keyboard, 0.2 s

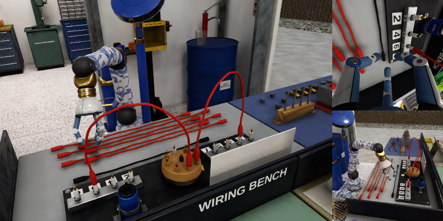R -268 462 713, 8 91 -41, -19 -39 -90, 37, tips 0 -27 147, 23 13 146, -23 13 147. Base. Camera 592, -2 45 89, 100 4 0

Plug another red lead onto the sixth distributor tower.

> f4 w16 i2 q4 j6
